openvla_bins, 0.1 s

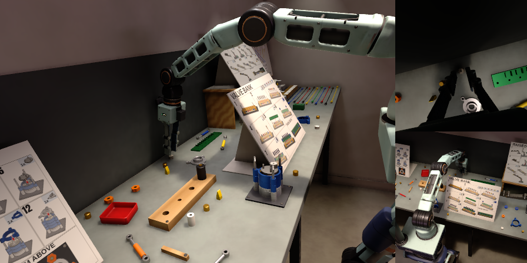R -104 63 1013, -7 91 41, 51 -33 80, 29. Base. Camera 411, -12 -94 -31

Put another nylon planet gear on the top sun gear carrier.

128 131 129 128 128 128 53 128 128 128
